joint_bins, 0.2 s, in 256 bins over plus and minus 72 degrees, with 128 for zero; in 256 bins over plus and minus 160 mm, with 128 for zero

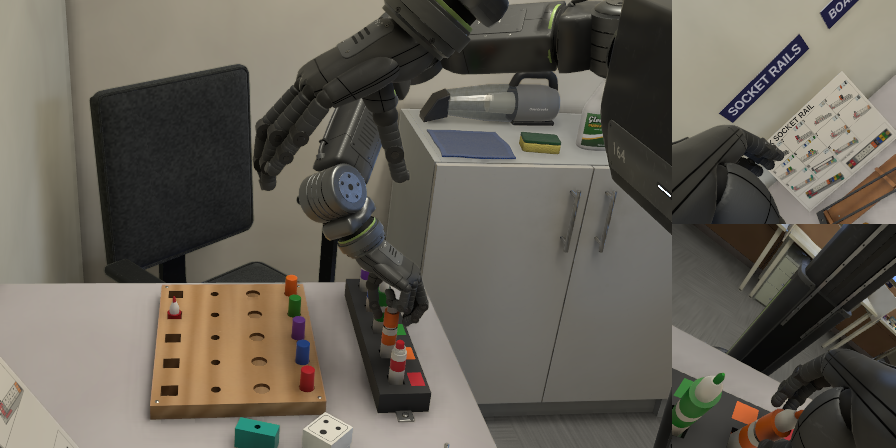R joints 80 37 -115 96 116 -71 -116, 364 -143 100, 0 1 -100, -96 29 0, 28, tips 12 19 104, 20 59 105, 6 60 105, -9 34 55, -18 33 49. L joints -23 132 35 106 102 -55 45, 529 266 486, 0 0 -100, -100 0 0, 81, tips 13 10 103, 18 -89 104, 3 -90 105, -11 -90 102, -24 -88 86. Torso joints 828. Base. Camera 621 836 720, -15 -89 -43, -99 13 7

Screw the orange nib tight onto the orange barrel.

139 112 111 128 126 124 101 87 128 128 128 128 128 128 128 128 128 128 128 129 128 128 128 128 128 128 128 128 128 128 255 128 128 128 128 128 128 128 128 128 128 128 128 128 128 128 128 128 128 128
